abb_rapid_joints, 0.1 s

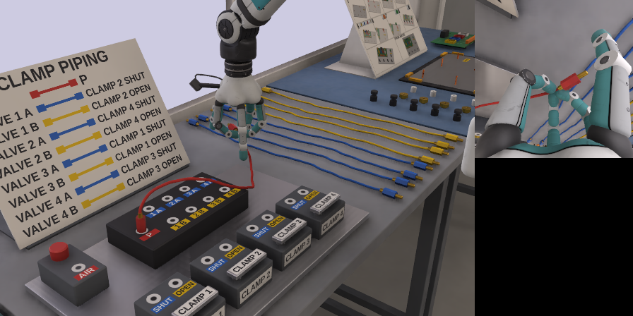R joints 1 61 72 0 47 116, 709 -16 52, 0 0 -100, -46 -89 0, 2, tips 0 -8 133, 89 -29 145, 6 8 133, -6 8 133, -89 -29 145. Torso joints 802. Base. Camera -2 843 558, 57 -69 -45, -77 -64 -1
MoveAbsJ [1.5,61.1,72.4,0.1,46.6,115.9], vmax, fine, tool0;
g_MoveTo 1.9;
Set_thumb [0.0,-7.6,132.9];
Set_index [89.4,-29.0,144.9];
Set_middle [5.6,7.7,132.6];
Set_ring [-6.1,7.7,133.0];
Set_little [-89.4,-28.7,144.7];
Set_torso [801.6];
Set_base [0.0,0.0,0.0];

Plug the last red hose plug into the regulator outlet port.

MoveAbsJ [-0.7,55.9,75.0,0.5,50.3,107.3], vmax, fine, tool0;
g_MoveTo 0.0;
Set_thumb [0.0,-1.8,128.1];
Set_index [89.0,-28.7,145.2];
Set_middle [2.5,3.6,128.8];
Set_ring [-2.1,3.0,128.3];
Set_little [-89.3,-28.5,144.7];
Set_base [0.0,0.1,0.0];
